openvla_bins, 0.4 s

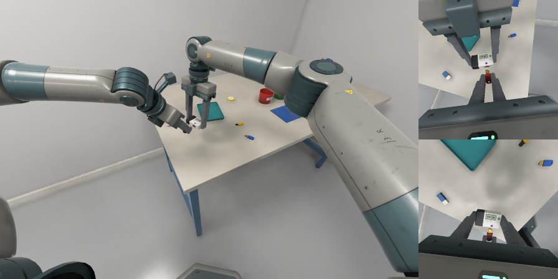R -53 -75 657, -10 78 62, 75 47 -46, 70. L -88 -42 604, 36 30 88, 75 46 -47, 17. Camera 1324, 0 -71 -70

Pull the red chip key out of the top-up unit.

128 128 128 128 128 128 119 125 130 125 128 128 128 0
